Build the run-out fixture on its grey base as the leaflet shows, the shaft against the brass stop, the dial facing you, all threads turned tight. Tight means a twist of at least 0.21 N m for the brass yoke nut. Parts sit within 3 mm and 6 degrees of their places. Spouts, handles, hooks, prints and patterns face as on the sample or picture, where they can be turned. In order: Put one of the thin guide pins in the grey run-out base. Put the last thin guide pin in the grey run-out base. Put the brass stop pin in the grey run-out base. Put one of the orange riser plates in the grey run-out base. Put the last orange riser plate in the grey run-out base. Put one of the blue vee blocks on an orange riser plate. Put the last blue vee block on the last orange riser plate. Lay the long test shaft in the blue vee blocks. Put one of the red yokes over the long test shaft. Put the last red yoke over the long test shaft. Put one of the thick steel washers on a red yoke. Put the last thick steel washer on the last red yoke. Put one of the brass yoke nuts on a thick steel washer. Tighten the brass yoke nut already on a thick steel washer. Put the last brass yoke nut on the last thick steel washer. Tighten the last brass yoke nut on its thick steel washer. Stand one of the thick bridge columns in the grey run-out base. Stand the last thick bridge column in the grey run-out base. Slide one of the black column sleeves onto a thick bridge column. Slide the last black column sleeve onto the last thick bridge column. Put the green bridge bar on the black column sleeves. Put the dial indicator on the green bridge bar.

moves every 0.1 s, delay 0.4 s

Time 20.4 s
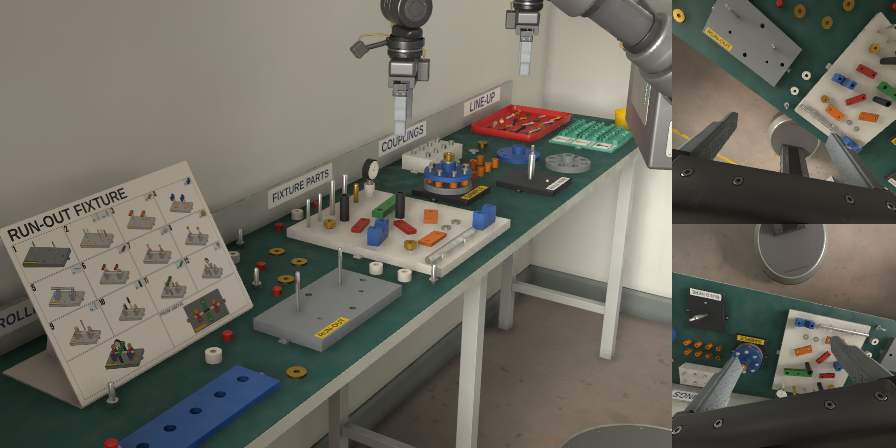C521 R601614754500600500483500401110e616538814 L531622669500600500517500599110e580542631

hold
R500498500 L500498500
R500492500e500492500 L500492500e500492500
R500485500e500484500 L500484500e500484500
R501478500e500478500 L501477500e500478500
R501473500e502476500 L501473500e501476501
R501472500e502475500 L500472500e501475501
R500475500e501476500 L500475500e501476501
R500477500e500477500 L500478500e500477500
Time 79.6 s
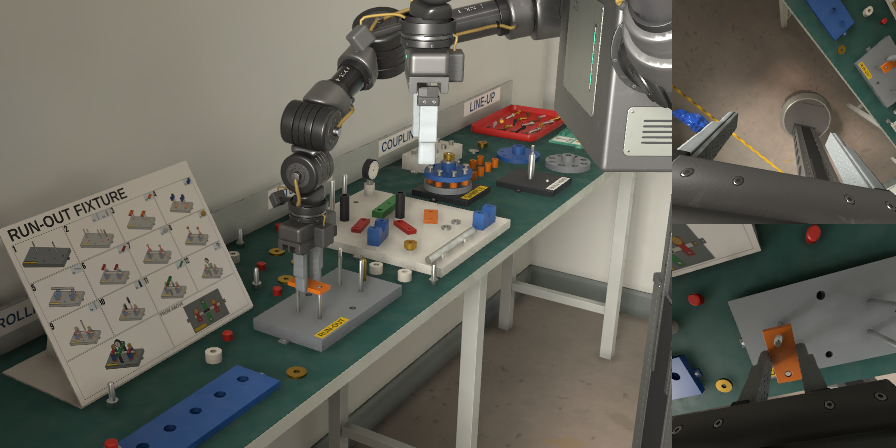C521 R487685629500600500557500582031e520584670 L527591534500600500503500600110e565512486

R500516500
R500511500
R500507501500500500513
hold
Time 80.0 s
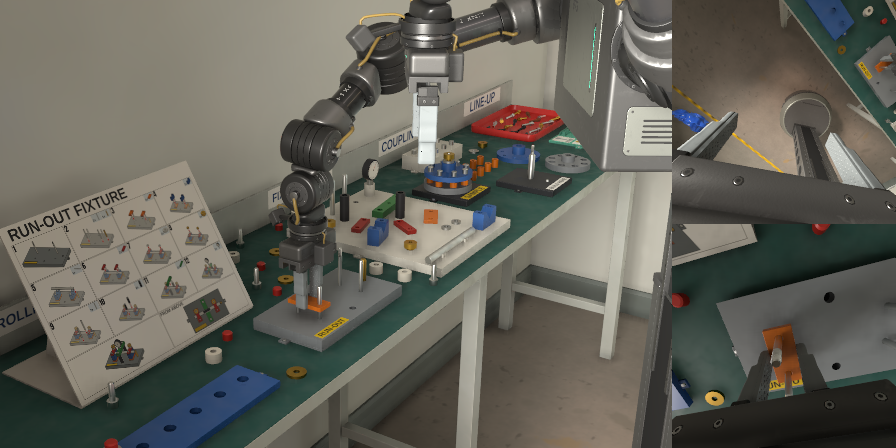C521 R487695629500600500557500582031e522591667 L527591534500600500503500600110e565512486

R500501500
hold
hold
hold
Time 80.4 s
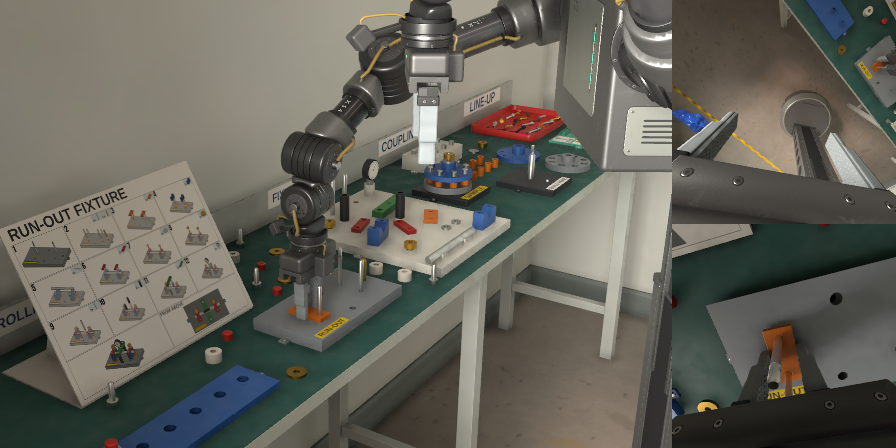C521 R487698630500600500557500582031e523594665 L527591534500600500503500600110e565512486

R500498500
R500493500
R500486500
R500473501
R501460501500500500504
R502450505500502500500
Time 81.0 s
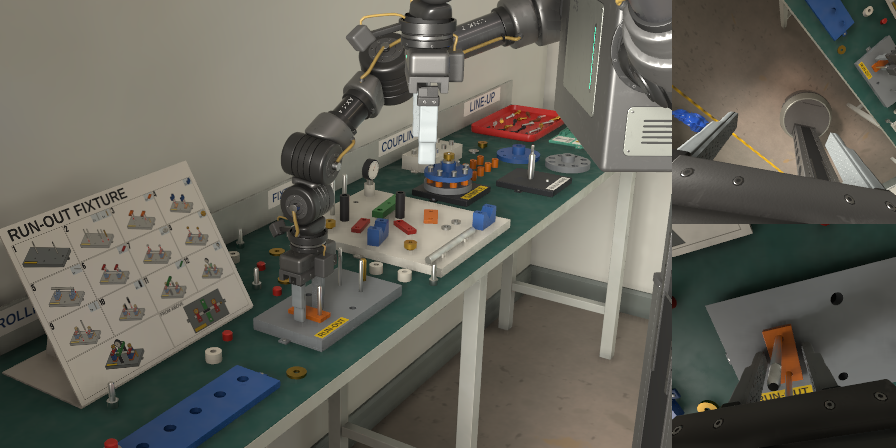C521 R487698629500600500557500582044e523593666 L527591534500600500503500600110e565512486

R506449511500505499500
R512455523500508499500e494466538
R519466535500510500500
R525479545500512500500
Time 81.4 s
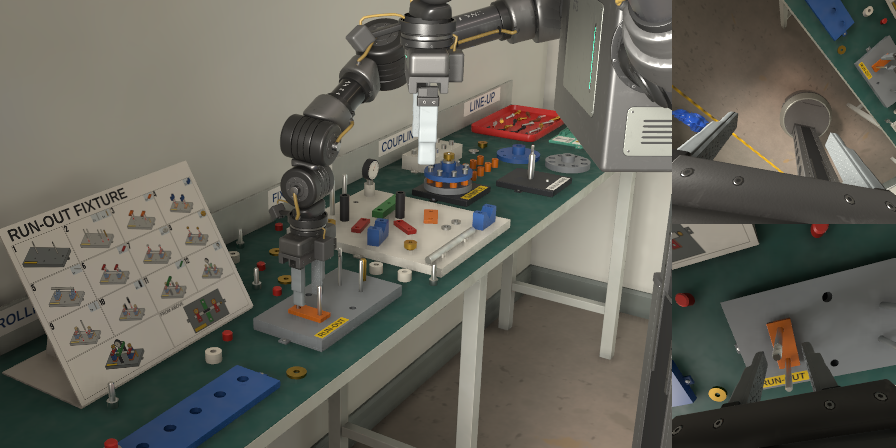C521 R487685630499600500557500582044e520583672 L527591534500600500503500600110e565512486

R527491550500512499500
R528501551500512499500
R527505550500512499500
R528507550500512499500
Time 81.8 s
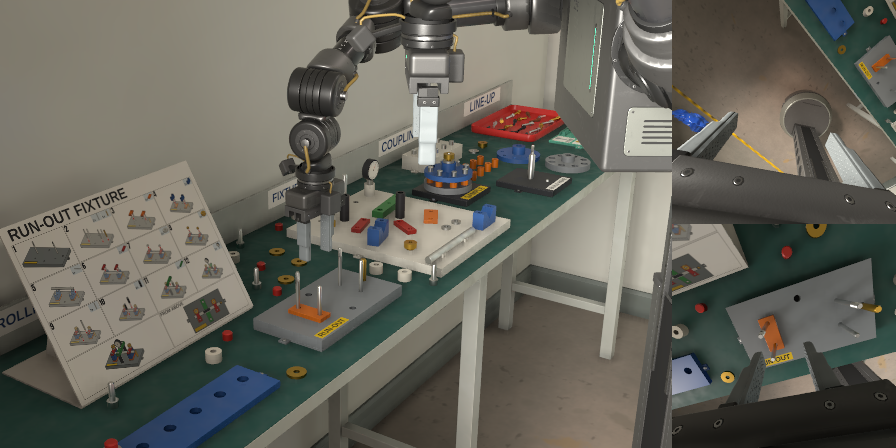C521 R493669640499600500566500575048e519572691 L527591534500600500503500600110e565512486

R527507550500512499500e520501551
R528508551500512500500
R528507550500512500500
R528507550500511500500
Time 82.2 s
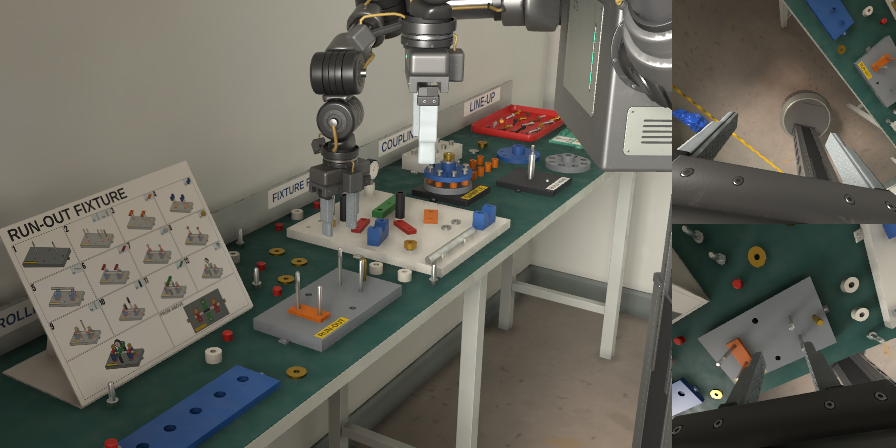C521 R504669660500600500578500563048e524573714 L527591535500600500503500600110e565512486

R527507551500512499500
R527507550500512499500
R527507550500512500500e537499540
R527507549501511500500e539499538
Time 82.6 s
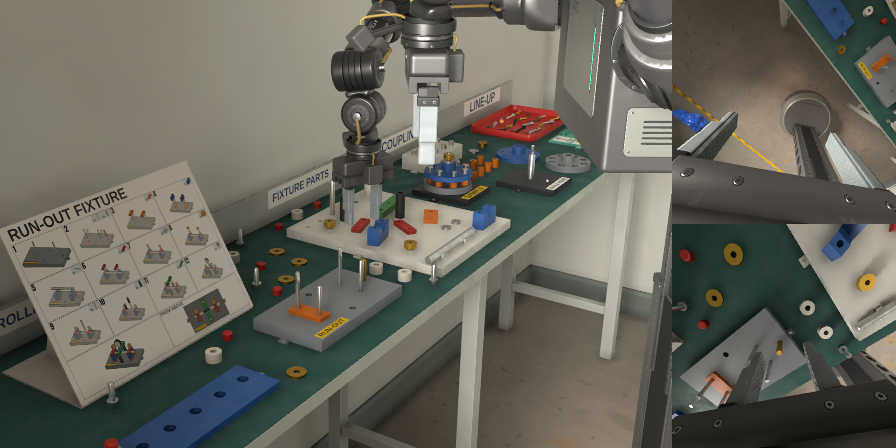C521 R515671681499600500587501549048e535574734 L527591534500600500503500600110e565512486

R527507550501511500500e543500537
R527507549500511500500e546500535
R528507551500512500500
R527507550500512500500
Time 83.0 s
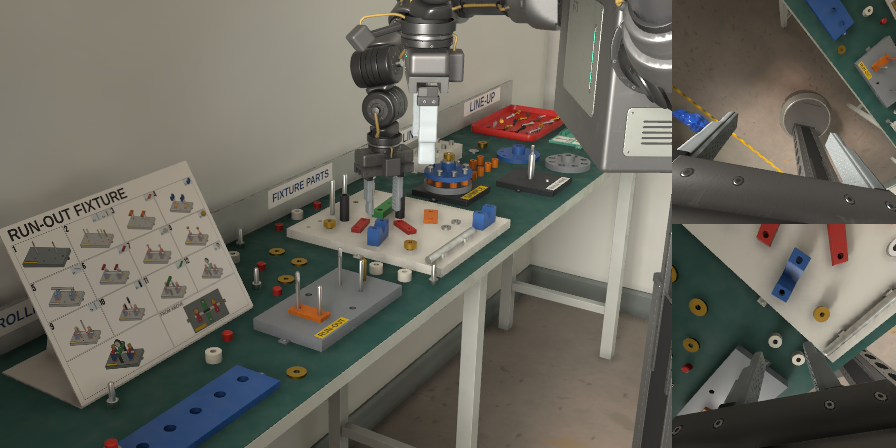C521 R526674701500600500594500533048e551575751 L527591534500600500503500600110e565512486

R527507550500512500500
R527508549500512500500
R527508549500512500500
R524510545500512500500
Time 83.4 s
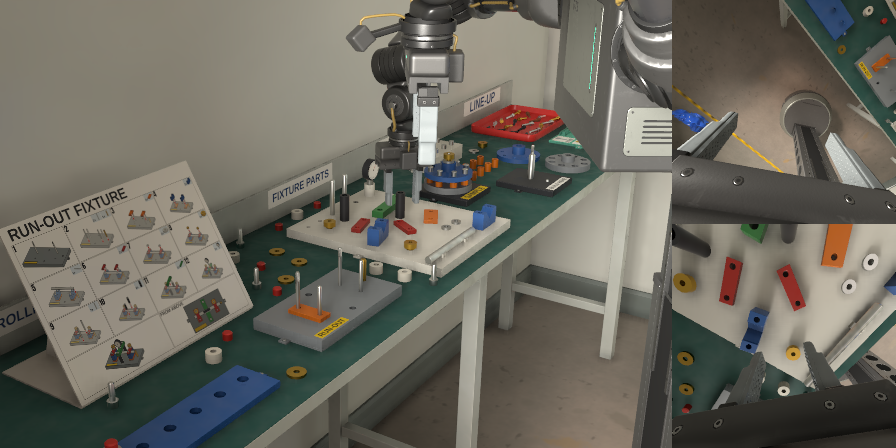C521 R538677721500600500598500518048e570575764 L527591534500600500503500600110e565512486

R522511540500511500500
R515511527500509500500
R509510516501507500500
R503506507
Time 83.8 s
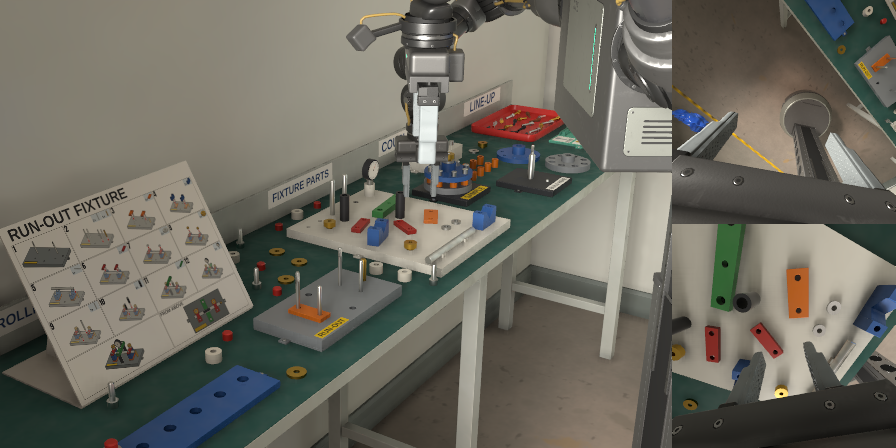C521 R548681741500600500600500501048e590574772 L527591534500600500503500600110e565512486

hold
hold
hold
hold
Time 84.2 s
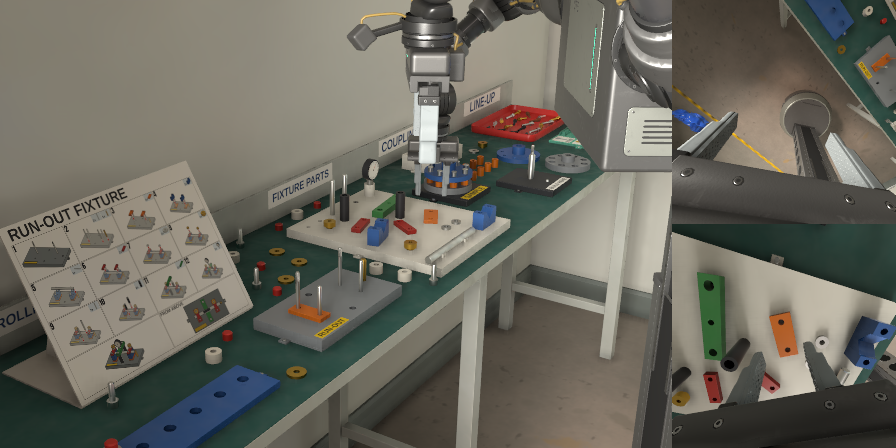C521 R554685752500600500599500489048e595575773 L527591535500600500503500600110e565512486

R500503499
R499507499
R500513499
R500518499e488504497
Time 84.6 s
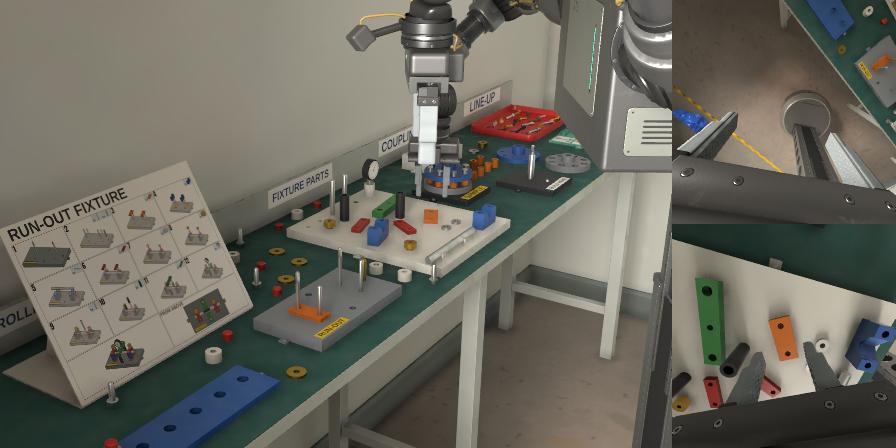C521 R554685752500600500599500488048e595575773 L527591534500600500503500600110e565512486

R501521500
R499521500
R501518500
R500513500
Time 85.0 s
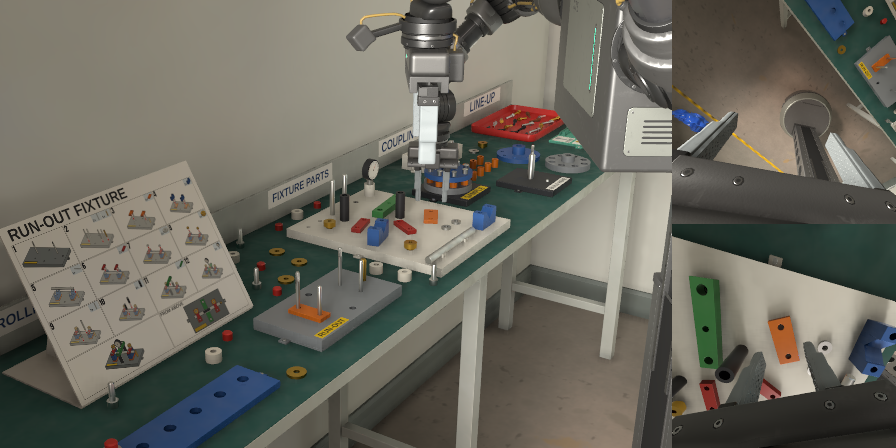C521 R554690751500600500599500488048e592576772 L527591534500600500503500600110e565512486

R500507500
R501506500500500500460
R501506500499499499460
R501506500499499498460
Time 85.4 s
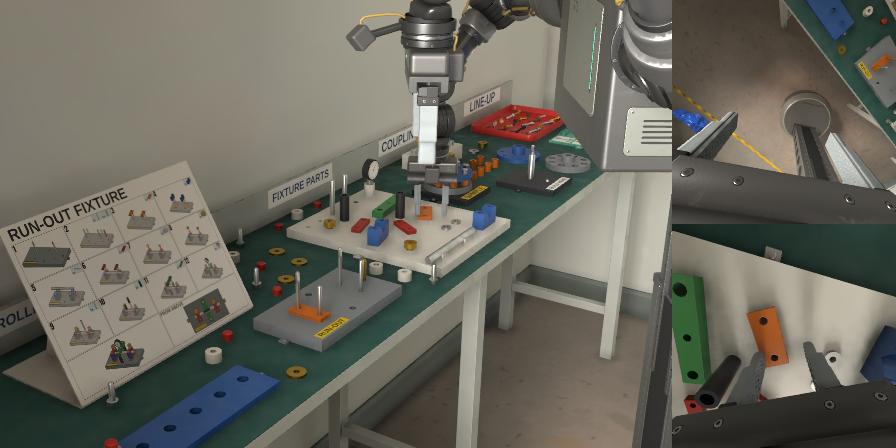C521 R554697751500600500599501489048e588579771 L527591534500600500503500600110e565512486

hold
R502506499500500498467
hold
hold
